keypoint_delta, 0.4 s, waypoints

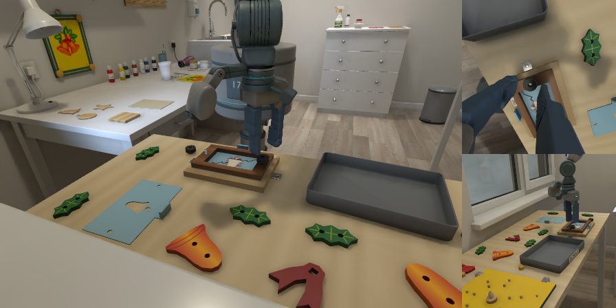R 49 261 526, 0 100 1, -86 0 -51, 39. Base. Camera 340, -2 47 89, 100 3 0

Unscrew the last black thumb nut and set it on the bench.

R504534504499501498499500498 B500500500
